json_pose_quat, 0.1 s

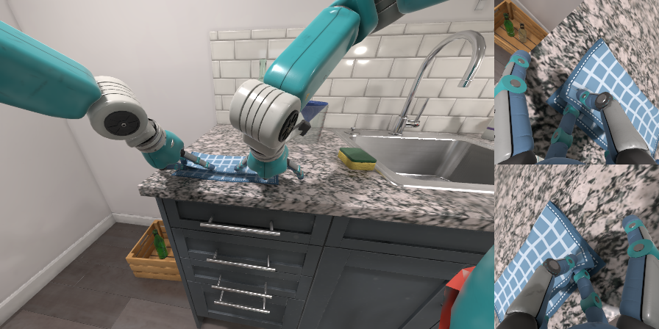R 400 -306 24, 42 -49 -76, -49 59 -65, 0, tips 0 -7 125, 75 0 122, 0 3 127, -81 0 120. L 564 -147 24, 45 -46 -76, 54 -54 64, 0, tips 0 9 124, 75 0 122, 0 -3 126, -81 0 120. Camera 150 -55 226, 71 -53 -46, -59 -80 0
{"right": {"position": [0.400, -0.306, 0.024], "rotation": [0.122, -0.320, 0.882, -0.324], "gripper": 0.000, "thumb": [0.000, -0.007, 0.125], "index": [0.075, 0.000, 0.122], "middle": [0.000, 0.003, 0.127], "ring": [-0.081, 0.000, 0.120]}, "left": {"position": [0.564, -0.147, 0.024], "rotation": [0.318, 0.868, 0.359, 0.129], "gripper": 0.000, "thumb": [0.000, 0.009, 0.124], "index": [0.075, 0.000, 0.122], "middle": [0.000, -0.003, 0.126], "ring": [-0.081, 0.000, 0.120]}}

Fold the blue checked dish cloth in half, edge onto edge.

{"right": {"position": [0.401, -0.306, 0.025], "rotation": [0.122, -0.321, 0.882, -0.324], "thumb": [0.000, 0.019, 0.105], "index": [0.078, 0.000, 0.121], "middle": [0.000, -0.037, 0.093], "ring": [-0.086, 0.000, 0.117]}, "left": {"position": [0.564, -0.148, 0.025], "thumb": [0.000, -0.017, 0.105], "index": [0.078, 0.000, 0.121], "middle": [0.000, 0.036, 0.093], "ring": [-0.086, 0.000, 0.117]}}
